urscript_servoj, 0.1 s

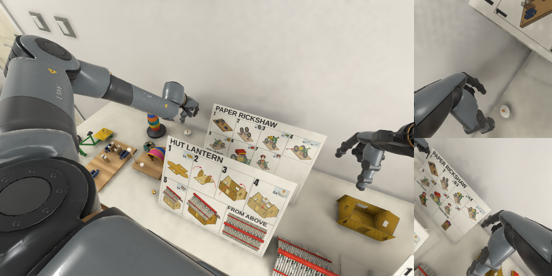R joints 140 76 -143 134 85 -38 62, 499 -169 329, -19 -5 -98, 95 25 -20, 61, tips 17 -6 124, 28 99 125, 6 44 75, -13 40 67. L joints 80 78 -119 93 43 -24 61, 629 419 144, -1 25 -97, -99 14 5, 36, tips 16 -11 123, 27 -83 125, 6 -44 75, -13 -40 66. Torso joints 735. Base. Head 29 49. Camera 119 38 708, 58 32 -75, 48 -88 0
servoj([2.4396, 1.3212, -2.4968, 2.3385, 1.4749, -0.6564, 1.0796]) # right
rq_move(92) # right
set_thumb([0.017, -0.006, 0.124]) # right
set_index([0.028, 0.099, 0.125]) # right
set_middle([0.006, 0.044, 0.075]) # right
set_ring([-0.013, 0.040, 0.067]) # right
servoj([1.3991, 1.3540, -2.0756, 1.6311, 0.7431, -0.4190, 1.0685]) # left
rq_move(160) # left
set_thumb([0.016, -0.011, 0.123]) # left
set_index([0.027, -0.083, 0.125]) # left
set_middle([0.006, -0.044, 0.075]) # left
set_ring([-0.013, -0.040, 0.066]) # left
set_torso([0.735])
set_base([0.000, 0.000, 0.0000])
set_head([0.4991, 0.8497])

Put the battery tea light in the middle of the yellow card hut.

servoj([2.4397, 1.3215, -2.4969, 2.3384, 1.4763, -0.6567, 1.0781]) # right
rq_move(93) # right
set_thumb([0.017, -0.006, 0.123]) # right
set_index([0.029, 0.099, 0.125]) # right
servoj([1.2145, 1.2819, -1.9739, 1.4785, 0.5452, -0.3812, 1.2148]) # left
set_index([0.026, -0.082, 0.124]) # left
set_middle([0.006, -0.044, 0.074]) # left
set_ring([-0.013, -0.041, 0.066]) # left
set_head([0.4966, 0.8497])
